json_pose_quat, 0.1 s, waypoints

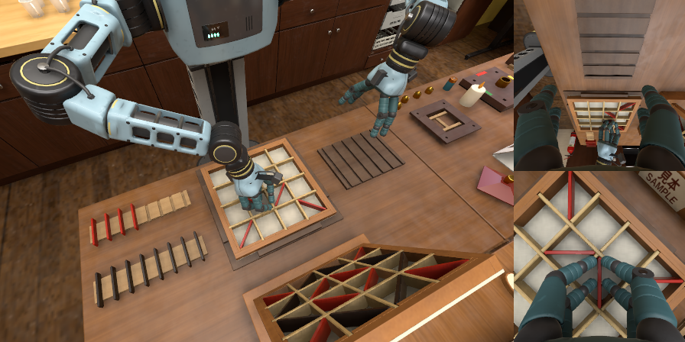R 508 -84 43, 28 26 -93, 70 -71 1, 5, tips 19 -11 131, 19 10 131, -19 12 131, -19 -11 131. L 449 232 172, 0 -30 -95, 100 0 0, 112, tips 19 66 131, 19 -66 131, -19 -66 131, -19 66 131. Base. Camera 767 -214 622, -51 22 -83, 42 91 -1
{"right": {"position": [0.508, -0.084, 0.043], "rotation": [0.070, -0.907, -0.374, -0.180], "gripper": 0.005, "thumb": [0.019, -0.011, 0.131], "index": [0.019, 0.010, 0.131], "middle": [-0.019, 0.012, 0.131], "ring": [-0.019, -0.011, 0.131]}, "left": {"position": [0.449, 0.232, 0.172], "rotation": [0.107, 0.700, 0.698, -0.107], "gripper": 0.112, "thumb": [0.019, 0.066, 0.131], "index": [0.019, -0.066, 0.131], "middle": [-0.019, -0.066, 0.131], "ring": [-0.019, 0.066, 0.131]}, "base": [0.000, 0.000, 0.000]}

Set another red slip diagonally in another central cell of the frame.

{"right": {"position": [0.506, -0.089, 0.060], "rotation": [0.070, -0.907, -0.374, -0.181], "gripper": 0.014, "thumb": [0.019, -0.014, 0.131], "index": [0.019, 0.015, 0.131], "middle": [-0.019, 0.016, 0.131], "ring": [-0.019, -0.016, 0.131]}, "left": {"position": [0.448, 0.232, 0.172], "rotation": [0.103, 0.700, 0.698, -0.107]}, "base": [0.000, 0.000, 0.001]}
